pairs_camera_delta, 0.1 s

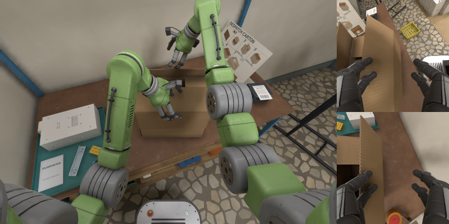R 19 -245 708, -42 32 85, 2 -93 36, 90, tips 18 -53 147, 18 53 146, -18 53 147, -18 -45 147. L 26 -30 588, 52 30 80, -3 94 -33, 90, tips 18 53 146, 18 -53 147, -18 -46 146, -18 53 147. Base. Head 0 55. Camera 786, 0 -57 -82

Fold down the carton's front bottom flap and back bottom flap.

R: position x=-1 y=+32 z=+6 rotation rx=-5.8 ry=-0.3 rz=+0.2 grip=+1 index index_x=+0 index_y=+0 index_z=+1 middle middle_x=+0 middle_y=+0 middle_z=+0 ring ring_x=+0 ring_y=-12 ring_z=-1 | L: position x=+1 y=-9 z=+27 rotation rx=-3.2 ry=-2.3 rz=+1.1 grip=-1 thumb thumb_x=+1 thumb_y=+0 thumb_z=+1 index index_x=+0 index_y=+0 index_z=+0 middle middle_x=+0 middle_y=-11 middle_z=+0 ring ring_x=+0 ring_y=+0 ring_z=+0 | base forward=+0 left=+0 turn_left=+0.0
